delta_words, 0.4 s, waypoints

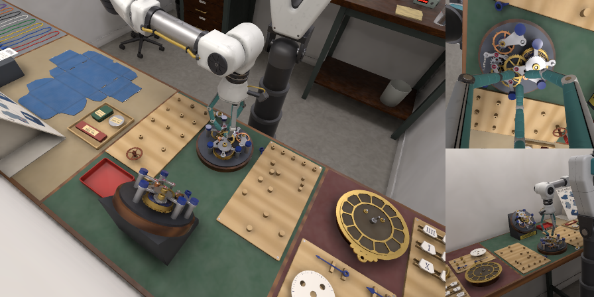R 53 583 523, -5 100 1, -74 -3 -67, 21, tips 0 -17 199, 15 9 199, -15 8 199. Camera 1547, 6 79 61, 100 -8 0

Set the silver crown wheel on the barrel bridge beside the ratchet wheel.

R left 10 down 7 away 131 tipaway 6 ccw 2 tipleft 9 open 1t500500500i501500500m500500500
